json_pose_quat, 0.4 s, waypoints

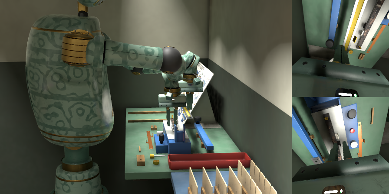R 394 80 920, -1 0 -100, -100 1 1, 16. L 491 239 950, 0 0 -100, -100 0 0, 1. Base. Camera 209 -1718 1425, 4 98 -21, 100 -5 -1
{"right": {"position": [0.394, 0.080, 0.920], "rotation": [0.004, 0.705, -0.709, -0.002], "gripper": 0.016}, "left": {"position": [0.491, 0.239, 0.950], "rotation": [0.002, -0.705, 0.709, 0.001], "gripper": 0.001}, "base": [0.000, 0.000, 0.000]}

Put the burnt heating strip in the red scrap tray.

{"right": {"position": [0.394, 0.080, 0.911], "rotation": [0.003, 0.705, -0.709, -0.001]}, "left": {"rotation": [0.002, -0.705, 0.709, 0.000], "gripper": 0.000}}
